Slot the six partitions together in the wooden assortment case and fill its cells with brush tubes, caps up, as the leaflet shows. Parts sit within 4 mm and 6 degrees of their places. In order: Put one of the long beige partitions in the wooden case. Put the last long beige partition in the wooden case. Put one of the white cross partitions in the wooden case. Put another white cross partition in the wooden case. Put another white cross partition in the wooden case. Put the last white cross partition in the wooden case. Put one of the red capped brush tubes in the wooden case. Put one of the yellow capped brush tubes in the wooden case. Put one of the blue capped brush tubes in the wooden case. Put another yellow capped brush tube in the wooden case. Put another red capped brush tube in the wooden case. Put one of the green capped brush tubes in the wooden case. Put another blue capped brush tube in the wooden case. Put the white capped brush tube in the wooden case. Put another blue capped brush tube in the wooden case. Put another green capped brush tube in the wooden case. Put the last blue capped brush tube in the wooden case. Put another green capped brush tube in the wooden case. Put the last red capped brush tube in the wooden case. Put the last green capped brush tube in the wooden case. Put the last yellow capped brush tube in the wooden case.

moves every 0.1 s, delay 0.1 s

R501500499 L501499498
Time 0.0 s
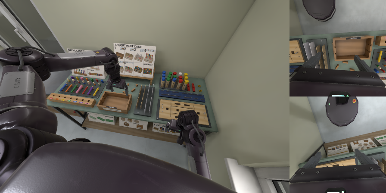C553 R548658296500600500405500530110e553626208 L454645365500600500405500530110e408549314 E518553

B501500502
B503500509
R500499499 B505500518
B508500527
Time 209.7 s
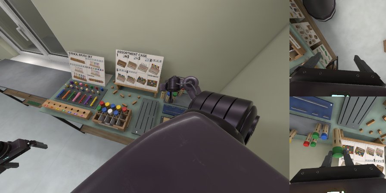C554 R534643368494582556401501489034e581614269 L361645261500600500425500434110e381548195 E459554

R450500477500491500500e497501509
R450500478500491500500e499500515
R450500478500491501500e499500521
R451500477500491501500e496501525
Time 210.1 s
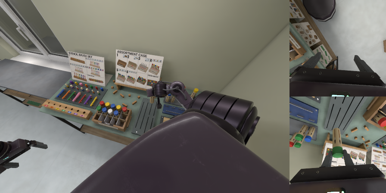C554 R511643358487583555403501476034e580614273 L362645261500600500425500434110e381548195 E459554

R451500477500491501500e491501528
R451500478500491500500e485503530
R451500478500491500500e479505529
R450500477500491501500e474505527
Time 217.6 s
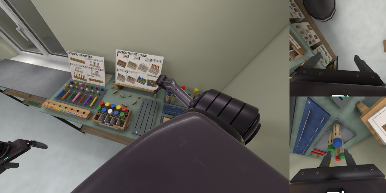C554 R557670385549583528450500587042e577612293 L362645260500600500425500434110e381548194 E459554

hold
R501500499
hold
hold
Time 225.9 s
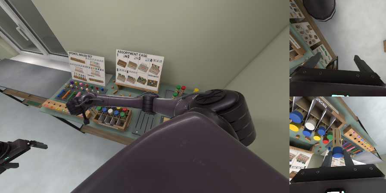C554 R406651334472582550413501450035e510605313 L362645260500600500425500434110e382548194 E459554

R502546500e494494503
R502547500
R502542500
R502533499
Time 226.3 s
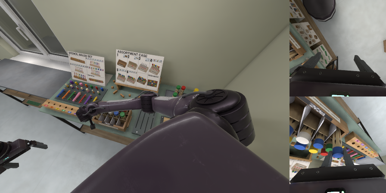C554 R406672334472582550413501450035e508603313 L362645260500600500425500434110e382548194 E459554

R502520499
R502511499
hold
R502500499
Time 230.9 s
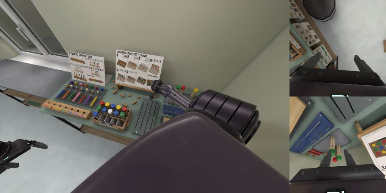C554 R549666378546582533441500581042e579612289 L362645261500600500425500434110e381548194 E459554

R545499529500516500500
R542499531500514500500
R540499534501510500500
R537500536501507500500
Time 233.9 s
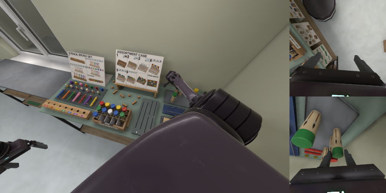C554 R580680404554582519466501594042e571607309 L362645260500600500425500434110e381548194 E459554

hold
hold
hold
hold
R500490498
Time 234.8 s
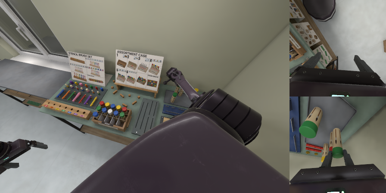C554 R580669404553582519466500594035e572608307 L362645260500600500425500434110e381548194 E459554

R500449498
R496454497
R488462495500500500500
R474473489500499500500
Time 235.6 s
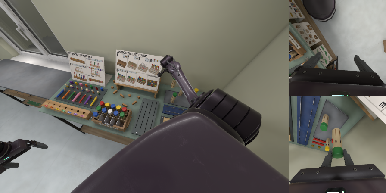C554 R561643397552582523459500591035e570611303 L362645260500600500425500434110e381548194 E459554

R451499481500484500500
R451500481500483500500
R451500481500482501500
R450500481499482501500
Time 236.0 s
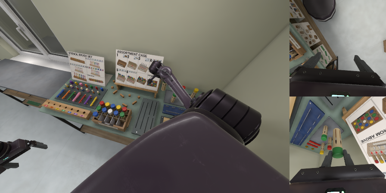C554 R539642389545582535438500578035e568615299 L362645260500600500425500434110e381548194 E459554

R451500481499482500500
R451500481500482500500
R451500480500482501500
R452500479500482501500
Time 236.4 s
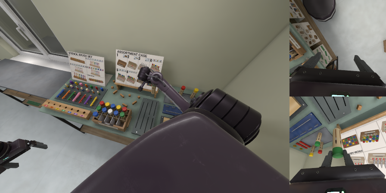C554 R514642379532582547417500555035e565616298 L362645260500600500425500434110e381548194 E459554

R451500478500481500500e487502504
R451500479500481500500
R452500479500482501500
R452500478500482501500
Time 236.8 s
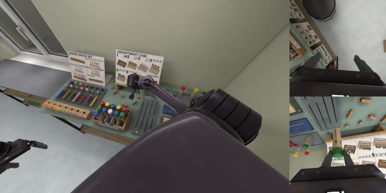C554 R492643370517582554404500530035e560617301 L362645260500600500425500434110e381548194 E459554

R452500477500482501500
R452500477500482500500
R452500476499482500500
R452500476499482501500
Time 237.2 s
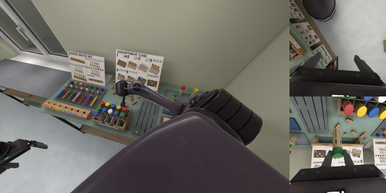C554 R472643361504582557400501506035e554617304 L362645260500600500425500434110e381548194 E459554

R453500475500482501500
R453500475500482501500
R453499475500482501500
R453500474500482500500
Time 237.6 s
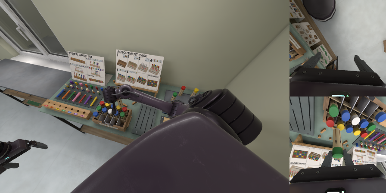C554 R448643348486582555403500475035e542616308 L362645260500600500425500434110e381548194 E459554

R453500474500482500500
R454500474500485501500
R456500474499488501500
R462499477499492500500
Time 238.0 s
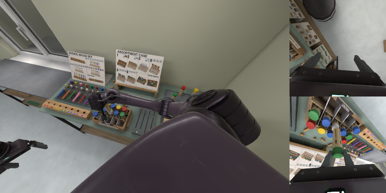C554 R429644338475582551411500455035e532614310 L362645260500600500425500434110e381548194 E459554

R471499482500496500500
R482499488e479492503
R492499494e487494503
R498499498e493498501
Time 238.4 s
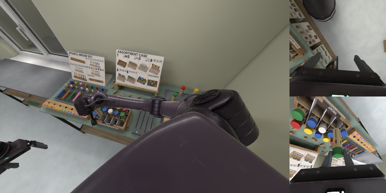C554 R417644331472582549413501450035e520611311 L362645260500600500425500434110e382548194 E459554

Re497499501
hold
hold
hold
R502499500
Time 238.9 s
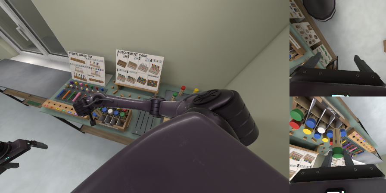C554 R417644331472583549413500450035e520611310 L362645260500600500425500434110e382548194 E459554

R503503500
R503511500500500501500
R503523500
R503535500
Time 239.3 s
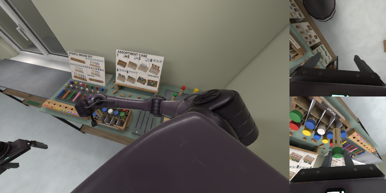C554 R417650331472582549413500450035e521610313 L362645260500600500425500434110e382548194 E459554

R502544500
R501548500
R502546499e492493506
R502538499
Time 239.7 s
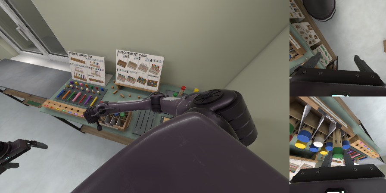C554 R417668331472582549413500450035e521607315 L362645260500600500425500434110e382548194 E459554

R502527499
R502515499
R502507499
hold
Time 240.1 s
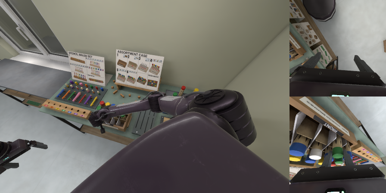C554 R417679331471582549413500450035e519606316 L362645260500600500425500434110e382548194 E459554

hold
hold
R501500500500500500510
R501500500500500500508
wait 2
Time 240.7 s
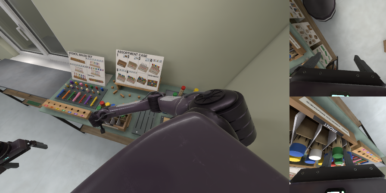C554 R417679331472582549413500450034e518606316 L362645260500600500425500434110e381548194 E459554

hold
R502500500
hold
hold
hold
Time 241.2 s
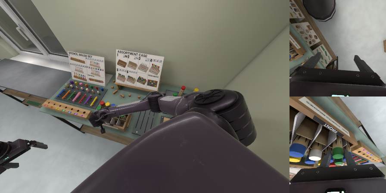C554 R417679331471582549413500450042e518606316 L362645260500600500425500434110e382548194 E459554

hold
hold
R503499500
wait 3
R501491500
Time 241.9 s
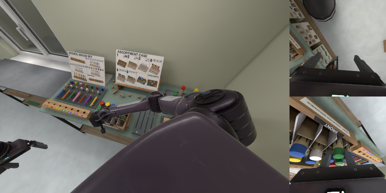C554 R418679331471582549413500450042e519606316 L362645260500600500425500434110e382548194 E459554

R501481500
R503469501
R505459501
R512453503
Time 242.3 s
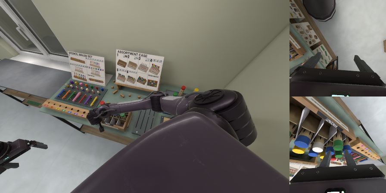C554 R418669331471582549413500450042e521607316 L362645260500600500425500434110e382548194 E459554

R521453506
R531459510
R539467514
R545477516500501500500
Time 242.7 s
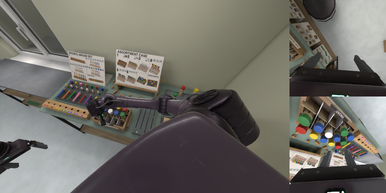C554 R428650335471582549413499450042e531611314 L362645260500600500425500434110e382548194 E459554

R549484517500502500500
R552491517500504499500
R553495517500505499500e532506483
R552498517500505500500e532503485
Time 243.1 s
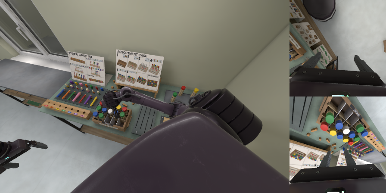C554 R452643343474582550411500454042e550617304 L362645260500600500425500434110e381548194 E459554

R552500517500506500500e533502483
R553501518500507499500
R552501518500506499500
R552500518500506500500
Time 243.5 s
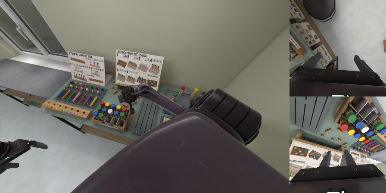C554 R475643351478582552408500462042e565618294 L362645260500600500425500434110e381548194 E459554

R552500519500506500500
R551500519500506500500
R551500519500507500500e516496485
R551500519500507499500e514495489
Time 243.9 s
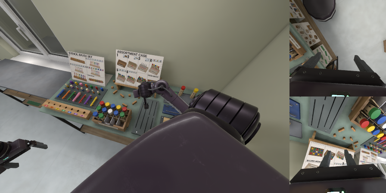C554 R497643360483582554404499471042e574617284 L362645261500600500425500434110e381548194 E459554

R551500520500506499500e512496489
R551500520500506500500e511496490
R550499521500506500500
R550499521500506500500
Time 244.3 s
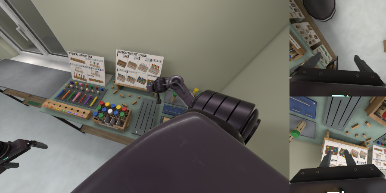C554 R519643370488583555402499479042e580614279 L362645260500600500425500434110e381548194 E459554

R550500521500506499500
R550500521501506499500
R550499522501506500500e513491502
R549499522500506500500e511491506
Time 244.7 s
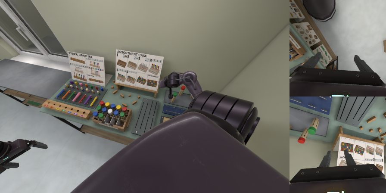C554 R539643378493582556401500487042e583612278 L361645261500600500425500434110e381548194 E459554

R549499522500506500500
R549501522500506500500
R549502522500505499500
R548504522500504499500
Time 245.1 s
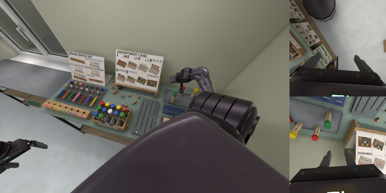C554 R560644389497583556400500496042e587609280 L361645261500600500425500434110e381548194 E459554

R547509521501503500500
R545516520501502500500
R541523519
R534532516
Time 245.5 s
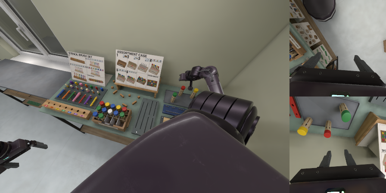C554 R583651400499583557400500499042e591604285 L361645261500600500425500434110e380548194 E459554

R526539512
R516538507
R508532502
R502521499
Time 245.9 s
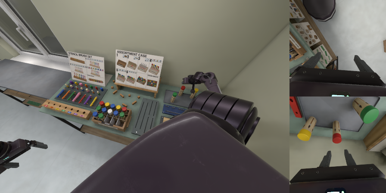C554 R591666404500582557400500500042e590604287 L361645260500600500425500434110e380548194 E459554

R500511498
R499504498
hold
hold
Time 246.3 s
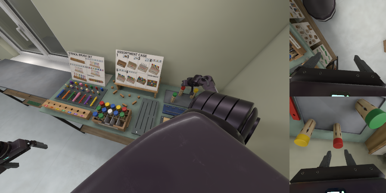C554 R591671404500582557400500500042e589605288 L361645260500600500425500434110e380548194 E459554

hold
hold
R500499498
hold
R499499497
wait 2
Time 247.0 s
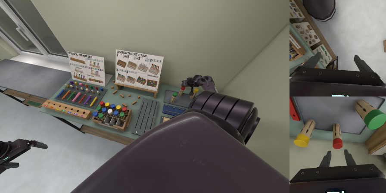C554 R591671404500582557400500500042e589605288 L361645260500600500425500434110e380548194 E459554

hold
R499505499
R498511499
R498515498
R499516499
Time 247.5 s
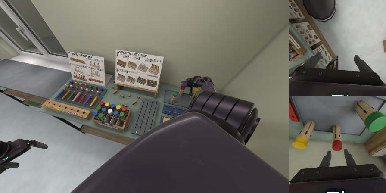C554 R590674404500582557400500500042e589605288 L361645261500600500425500434110e380548194 E459554

R500513499
R500507498
R500502498
hold
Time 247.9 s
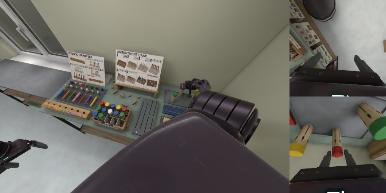C554 R590680404500582557400500500042e587606289 L361645260500600500425500434110e380548194 E459554

hold
R500499499500500500488
hold
hold
hold
